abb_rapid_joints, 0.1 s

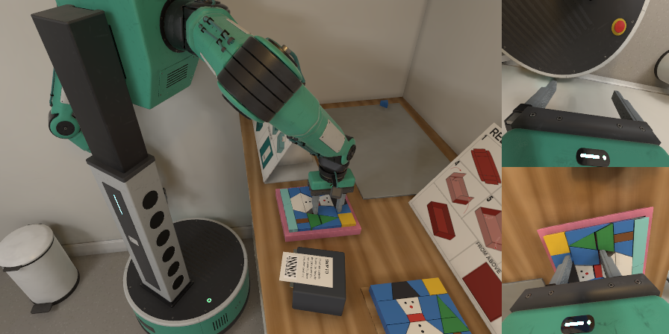R joints 78 131 -129 120 -111 46 136, 72 -606 906, -1 0 -100, -62 79 0, 56. L joints -27 15 -27 66 1 -36 70, 85 241 467, -1 0 -100, -64 77 0, 110. Torso joints 782. Base. Camera -564 -813 1593, 63 45 -63, 55 -83 -5
T_ROB_R: MoveAbsJ [78.3,131.5,-129.1,120.0,-111.0,45.8,136.3], vmax, fine, tool0;
T_ROB_R: g_MoveTo 55.5;
T_ROB_L: MoveAbsJ [-26.7,14.8,-26.6,66.3,0.9,-36.4,69.5], vmax, fine, tool0;
T_ROB_L: g_MoveTo 110.0;
Set_torso [781.8];
Set_base [0.0,0.0,0.0];

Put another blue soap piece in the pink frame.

T_ROB_R: MoveAbsJ [76.7,132.6,-126.4,121.4,-109.7,46.9,135.6], vmax, fine, tool0;
T_ROB_L: MoveAbsJ [-26.6,14.8,-26.7,66.2,1.0,-36.3,69.5], vmax, fine, tool0;
